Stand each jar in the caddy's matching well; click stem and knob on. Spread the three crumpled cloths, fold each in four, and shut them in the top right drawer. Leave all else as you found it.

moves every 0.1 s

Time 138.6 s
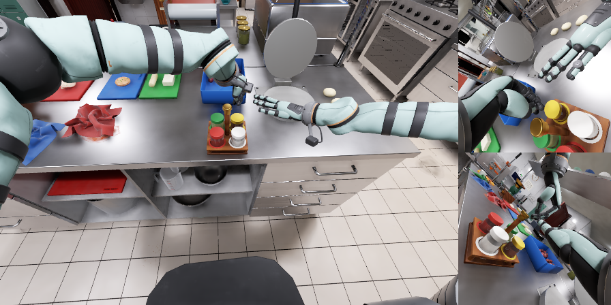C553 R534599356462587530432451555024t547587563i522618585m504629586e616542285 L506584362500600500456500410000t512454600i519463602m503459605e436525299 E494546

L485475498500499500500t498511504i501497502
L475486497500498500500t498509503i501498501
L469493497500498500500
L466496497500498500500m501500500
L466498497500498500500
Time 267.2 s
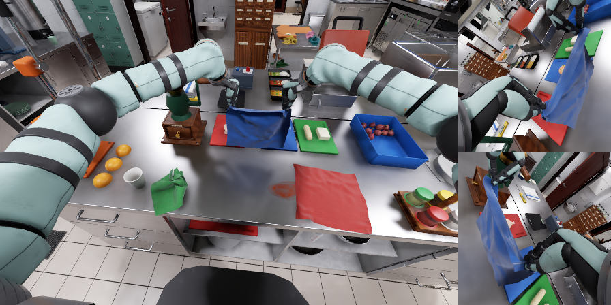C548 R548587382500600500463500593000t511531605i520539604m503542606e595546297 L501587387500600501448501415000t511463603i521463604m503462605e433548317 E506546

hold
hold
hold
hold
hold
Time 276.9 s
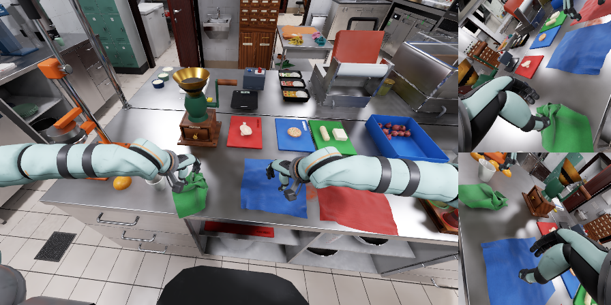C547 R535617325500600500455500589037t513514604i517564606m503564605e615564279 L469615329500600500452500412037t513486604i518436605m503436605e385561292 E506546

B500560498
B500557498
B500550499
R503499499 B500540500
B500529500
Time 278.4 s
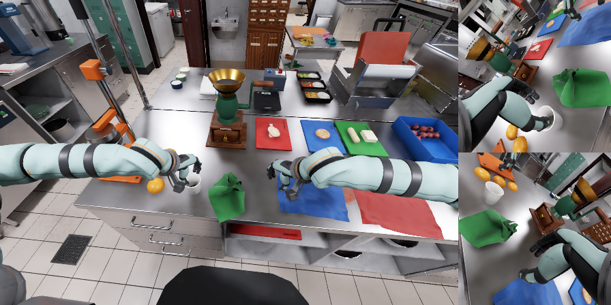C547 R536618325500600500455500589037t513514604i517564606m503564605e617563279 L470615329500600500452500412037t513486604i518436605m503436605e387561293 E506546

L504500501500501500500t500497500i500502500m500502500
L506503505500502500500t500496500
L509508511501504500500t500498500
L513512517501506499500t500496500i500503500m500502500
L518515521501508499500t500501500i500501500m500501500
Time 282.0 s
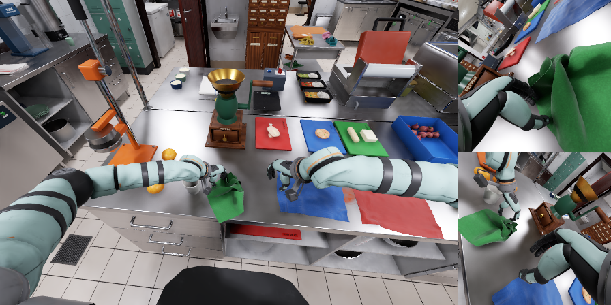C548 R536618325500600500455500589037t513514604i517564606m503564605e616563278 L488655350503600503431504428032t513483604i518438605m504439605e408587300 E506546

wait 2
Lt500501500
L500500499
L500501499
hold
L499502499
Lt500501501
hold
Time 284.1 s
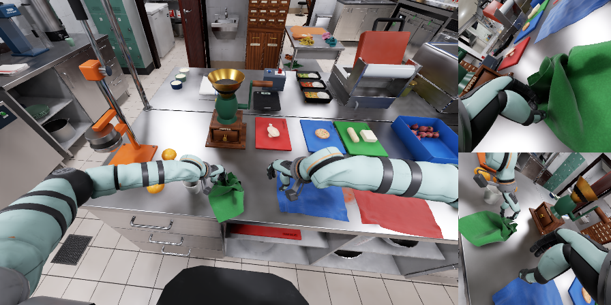C547 R536618325500600500455500589037t513514604i517564606m503564605e616564279 L488655350503600503431504428009t512472604i518449605m504452606e409587301 E506546

Lt501496500i500505500m500506500
Lt500496500i500505500m500506499
L499502499t500496500i500505500m500506499
Lt500495500i500506500m500506500
Lt500495500i500506499m500504500
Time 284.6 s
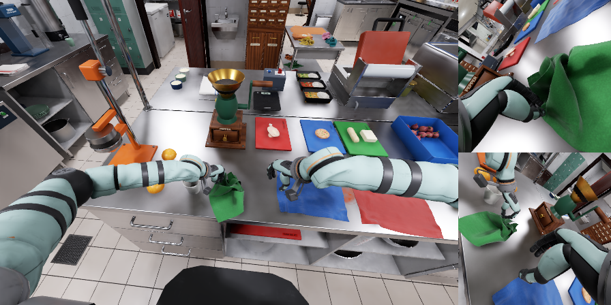C547 R536618325500600500455500589037t513514604i517564606m503564605e616564279 L488655350503600503431504428000t512468605i518454606m503459605e409587300 E506546

Lt501494500i500507498
Lt501495499i500504499m500503499
Lt501490497i499507498m500504498
Lt502486495i498510496m501505497
L499502500
hold
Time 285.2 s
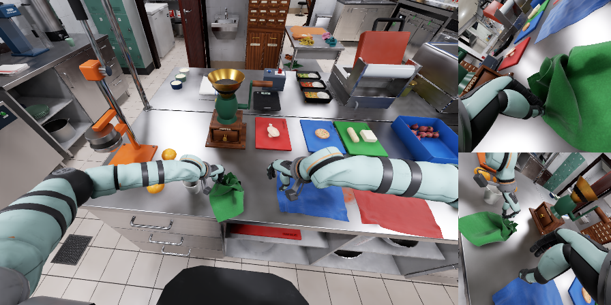C547 R536618325500600500455500589037t513514604i517564606m503564605e616564279 L488655351503600503431504428000t512467605i518456606m504462605e409587301 E506546

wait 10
L500503499
hold
hold
R498500499i500501500m500501500 L499501499t502485495i499511496
R495500499 L499499499t503481492i499514494m500504497
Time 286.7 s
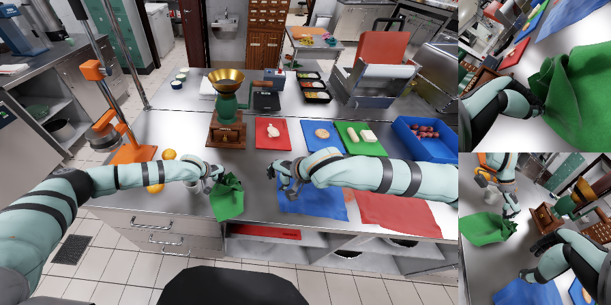C547 R536618325500600500455500589037t513514604i517564606m503564605e616564279 L488655351503600503431504428000t512466605i517456606m504463605e409587301 E506546

R491501498500501500500 L499495500m500505497
R487503497500502500500 L498490501t503480492
R484504496500502500500 L498486503i499514494
R481505495500502500500 L498486506
R481505495500502500500 L498490510499501501500
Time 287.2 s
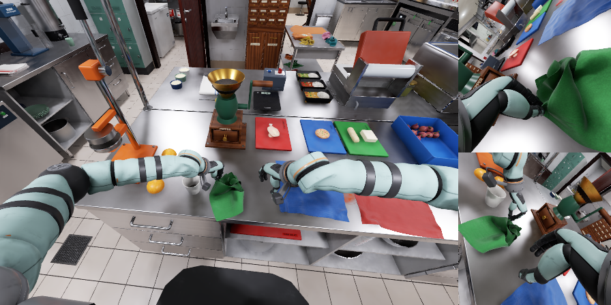C547 R528620323500600500458500591038t513514604i517565606m503565605e610568283 L487650352503600503431504428000t511466605i516456606m504464604e408584301 E506546

R481505496500502500500 L498493513
R481505496500502500500 L498495514500501501500
R481505496501502500500 L498497514500501501500
R481505495501502500500 L498497514500502500500
R481505495500502500500 L498496514500502500500
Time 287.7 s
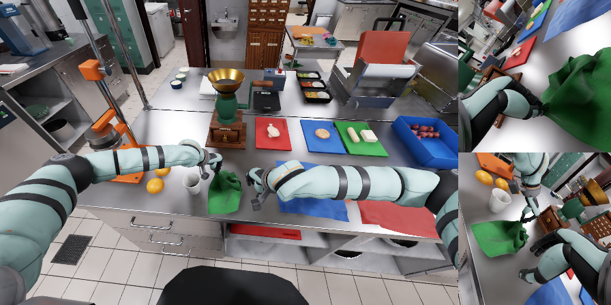C548 R518624322500600500462500592038t513514604i517565606m503565605e601574289 L486648360501600502429502430000t511466605i516456606m504464604e411580305 E506546

R482505496500502500500 L498497513
R482505496500502500500 L498497514500501501500
R482505495500502500500 L498497514
R482505496500502500500 L498497513499501500500
R483504496 L498497512499502500500
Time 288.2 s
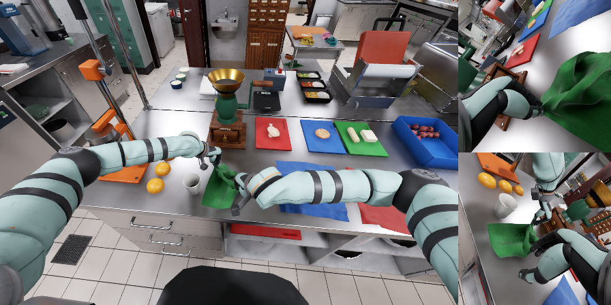C548 R508627320500600500465501594038t513514604i517565606m503565605e591579293 L485648368501600501427501431000t511466605i516456606m504464604e415577308 E506546

R486503496500501500500 L499497510
R490502497 L499497507
R494501498500501500500 L500498504501500501500
L500498501
hold
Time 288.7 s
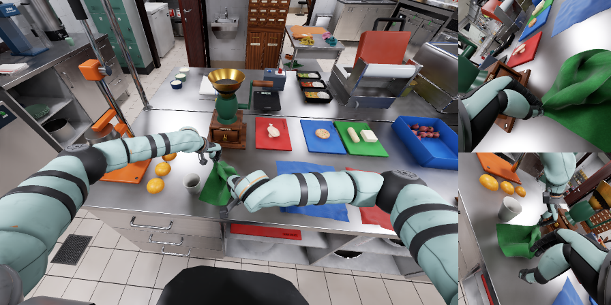C548 R503629319501600499467501594038t513514604i517565606m503565605e586581294 L484647372500600501426500432000t511466605i516456606m504464604e418577309 E506546

L500498499500500500500
hold
hold
R498500499501501500500i500499500m500499500
R496502501501502501500
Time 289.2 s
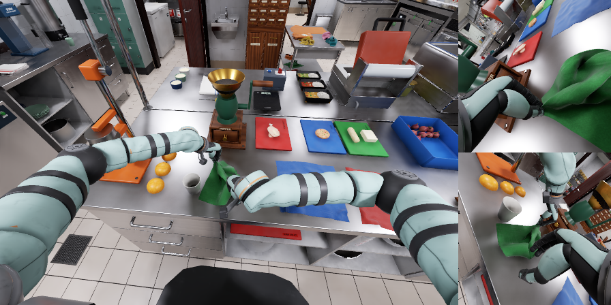C548 R503629319501600500468500595038t513514604i517565606m503565605e585582294 L484647372500600501426500432000t511466605i516456606m504464604e418577309 E506546

R493506503501505501500
R490509506501507500500
R486512507501508500500e479508503
R484513507501509501500
R483513508502510501500
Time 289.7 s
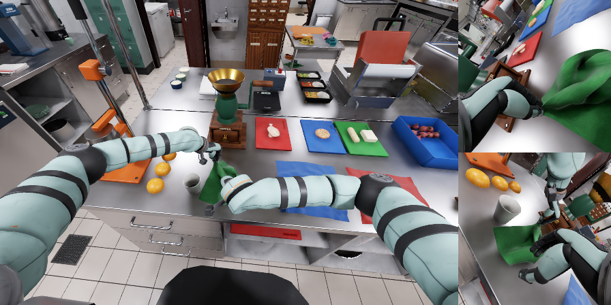C548 R497634322500600501478499598037t513514604i517564606m503564605e576586295 L484647372500600501426500432000t511466605i516456606m504464604e418577309 E506546

R484513509502510500500
R484513509502510500500
R484512510502510501500
R484512511501510501500
R485511512501510500500
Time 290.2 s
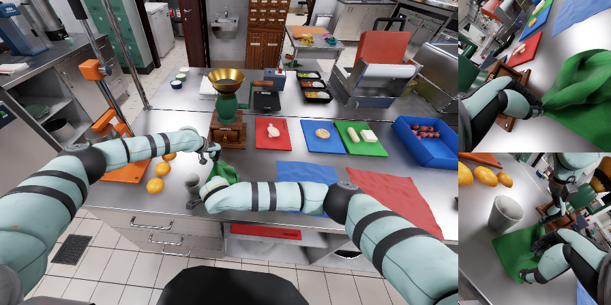C548 R487643329500600503500497600037t513515604i517564606m503564605e562592294 L484647372500600501426500432000t511466605i516456606m504464604e418577309 E506546

R485510512501510500500
R485510512501509500500
R487510511501507500500
R491510509501505501500
R495507505501502501500
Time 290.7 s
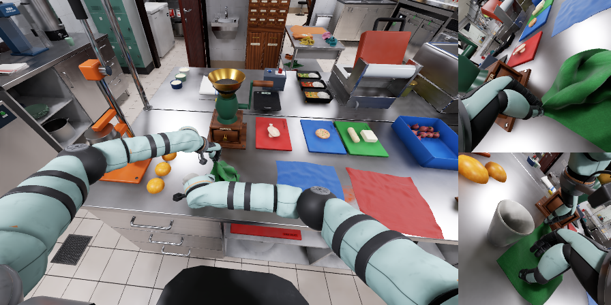C548 R480650336501600504515496599037t513515604i517564606m503564605e548594291 L484647372500600501426500432000t511466605i516456606m504464604e418577309 E506546

R499504502
Re498497502
R501500499
hold
hold
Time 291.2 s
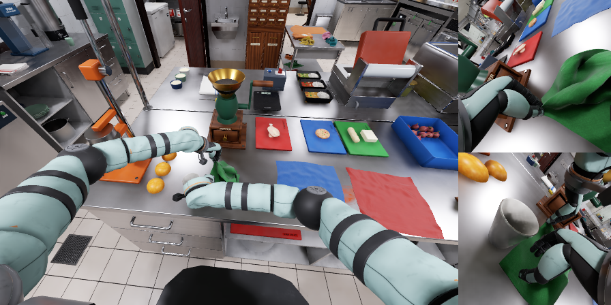C548 R479651337500600505515495599037t513514604i517564606m503564605e547593292 L484647372500600501426500432000t511466605i516456606m504464604e418577309 E506546

hold
R501499499
R501501499
R501502499
R501502499
R501502499
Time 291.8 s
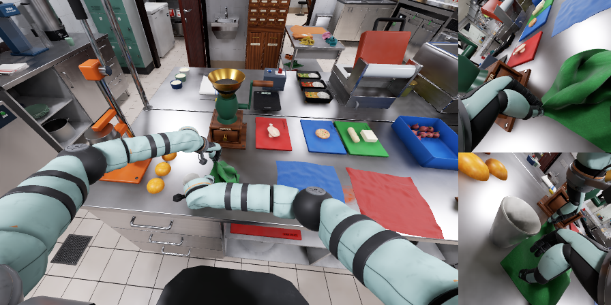C548 R479653337500600505515495599037t513515604i517564606m503564605e546594291 L484647372500600501426500432000t511466605i516456606m504464604e418577309 E506546

R501502499
R501502499
R501501499
R501501498
R501502498
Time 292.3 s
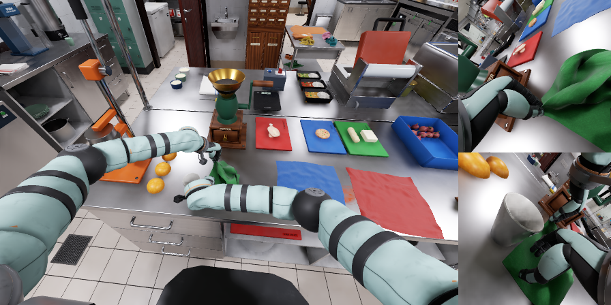C548 R479655337500600505515495599037t513515604i517564606m503564605e546594291 L484647372500600501426500432000t511466605i516456606m504464604e418577309 E506546

R501502499e497497501
R501503499e496495503
R501498499e500502499
hold
hold
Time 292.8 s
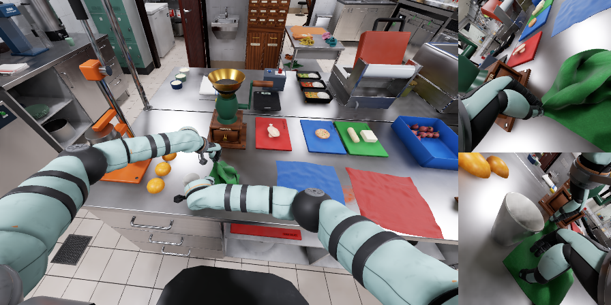C547 R479655337500600504515496599037t512515604i517564606m503564605e546594291 L484647372500600500426500432000t511466605i516456606m504464604e418577309 E506546

hold
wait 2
R501499499
R501500499
R501501499t501501500
hold
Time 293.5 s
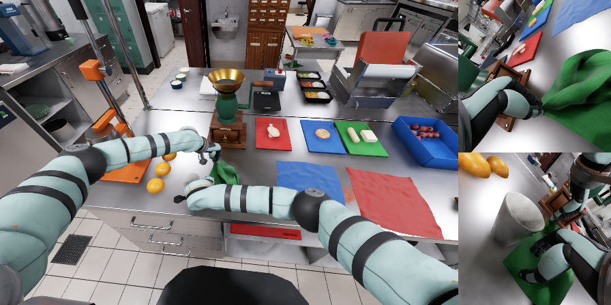C547 R479655337500600505515495599036t512515604i517564606m503564605e546594291 L484647372500600501426500432000t511466605i516456606m504464604e418577309 E506546

hold
R501500499500501500500
hold
hold
Rt500505500i500494500m500495500
hold
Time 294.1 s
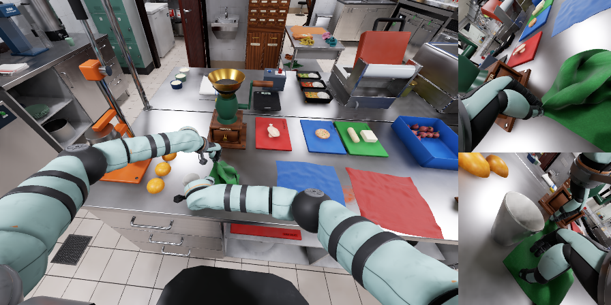C547 R479655337500600504516496599034t513516604i517563606m503563605e546594291 L484647372500600501426500432000t511466605i516456606m504464604e418577309 E506546

Ri500493500m500495500
Rt500504500i500493500m500495500
Rt500504500i500493500m500495500
Ri500493499m500495500
Rt500504500i500493499m500495500
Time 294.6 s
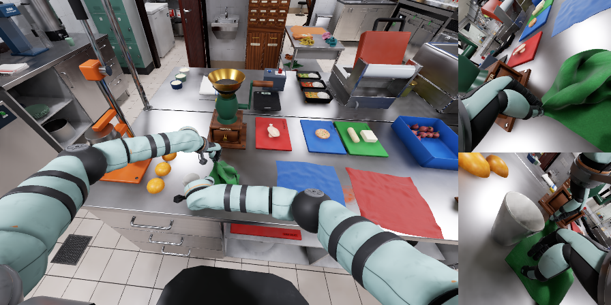C547 R479655337500600504516496599019t512522604i517552606m503555605e546594291 L484647372500600501426500432000t511466605i516456606m504464604e418577309 E506546

Rt500504500i500494500m500495500
R501501499t500504500m500495500
Rt500504500i500495500m500495500
Rt500504500i500494499m500495500
Rt500504500i500494499m500495500
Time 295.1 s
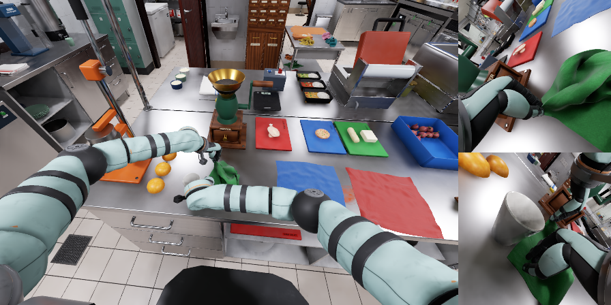C547 R479655337500600504516496599006t512527604i517544605m503547606e546595291 L484647372500600501426500432000t511466605i516456606m504464604e418577309 E506546

Rt500504500i500495499m500494500
Rt500504500i500496499m500494500
Rt500504500m500494499
Rt500505500
Rt501506500
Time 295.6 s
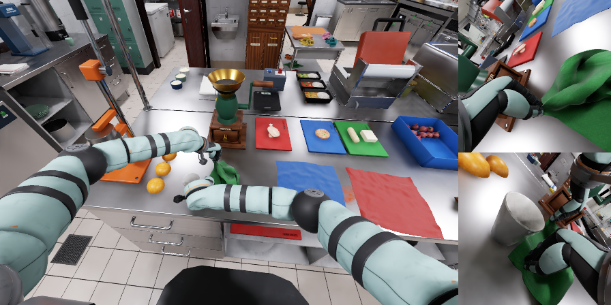C547 R479655337500600504516496599000t512530605i518539604m503541606e546594291 L484647372500600501426500432000t511466605i516456606m504464604e418577309 E506546

Rt501507500
Rt501507500
R501501500t501508499
R501501500t501507498i500497499m501498500
Rt502512496i499493497m501496499
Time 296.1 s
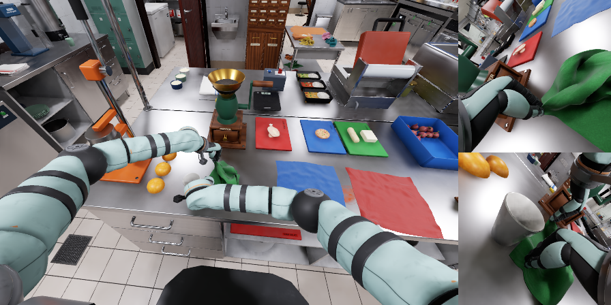C547 R479655337500600504516496599000t512534606i518541605m503539605e546594291 L484647373500600501426500432000t511466605i516456606m504464604e418577309 E506546

R501500499t502515495i499491496m501495498
hold
R501500499t502513496
hold
R501501499
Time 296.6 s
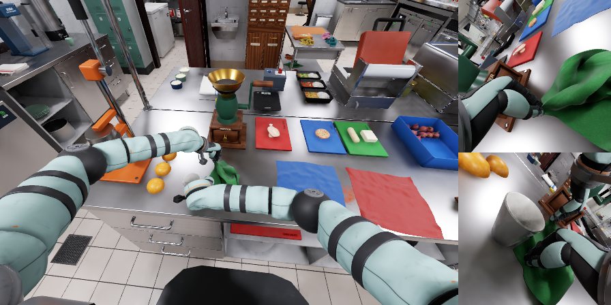C547 R479655337500600504516496599000t512537605i520540605m504538605e546594291 L484647372500600501426500432000t511466605i516456606m504464604e418577309 E506546

hold
hold
R501500499
hold
R501501499
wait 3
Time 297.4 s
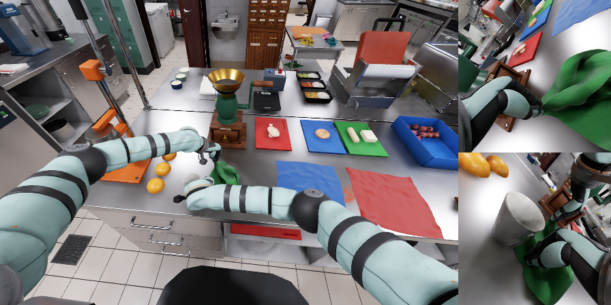C547 R479655337500600505516495599000t512538605i520540605m504537605e546595291 L484647372500600501426500432000t511466605i516456606m504464604e418577309 E506546

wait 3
R503500498 L502498499
R505500497 L504498498
R508500496 L507499498
R511500494 L510499497
R514500492 L513498497
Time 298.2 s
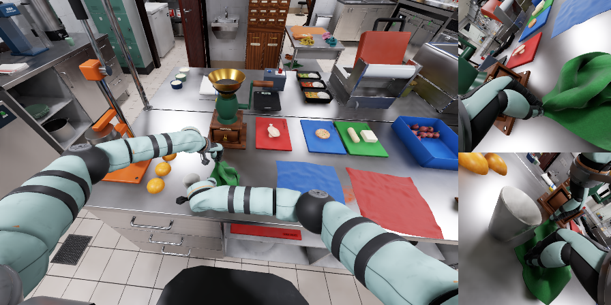C547 R482655336500600505516495599000t513538605i520541605m504537605e549596290 L486647372500600501426500432000t511466605i516456606m504464604e420577309 E506546

R516500491 L514498496
R516500491 L514499496
R516500491 L514499496
R515500491 L514499497
R515500491500499499500e515501500 L514499497
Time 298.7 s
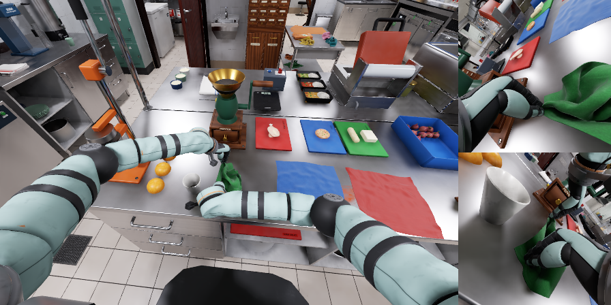C547 R489655332500600505515495599000t513538605i520541605m504537605e558598289 L493647371500600500426500432000t511466605i516456606m504464604e424578310 E506546

R516500491e516500500 L514498496
R516500491e516501498 L513498497
R516500491e515502497 L514498497
R515500491e515502497 L514499496
R514500491e514502497 L512499496
